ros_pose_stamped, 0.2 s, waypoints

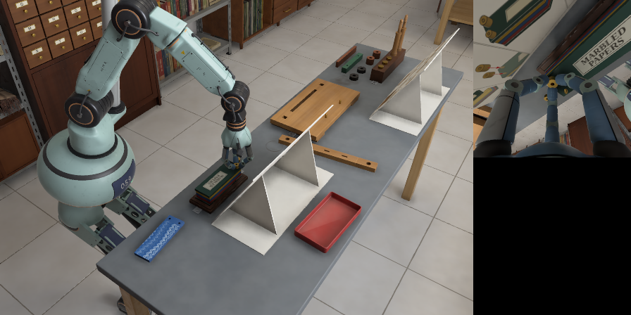R 437 59 76, 0 1 -100, -100 5 0, 13, tips 0 -15 146, 13 7 146, -12 7 146. Base. Camera 812 -952 1004, -27 72 -64, 94 34 -1
pose: {position: {x: 0.4373, y: 0.0589, z: 0.0757}, orientation: {x: -0.690, y: 0.724, z: 0.001, w: 0.003}}
gripper: {position: 0.0132}
thumb: {thumb_x: 0.0000, thumb_y: -0.0145, thumb_z: 0.1461}
index: {index_x: 0.0133, index_y: 0.0071, index_z: 0.1461}
middle: {middle_x: -0.0120, middle_y: 0.0075, middle_z: 0.1462}
base: {forward: 0.0000, left: 0.0000, turn_left: 0.000}

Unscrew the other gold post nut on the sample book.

pose: {position: {x: 0.4370, y: 0.0585, z: 0.0756}, orientation: {x: -0.614, y: 0.789, z: 0.001, w: 0.003}}
gripper: {position: 0.0152}
thumb: {thumb_x: 0.0000, thumb_y: -0.0166, thumb_z: 0.1461}
index: {index_x: 0.0153, index_y: 0.0076, index_z: 0.1461}
middle: {middle_x: -0.0136, middle_y: 0.0080, middle_z: 0.1462}
base: {forward: -0.0003, left: -0.0001, turn_left: 0.000}
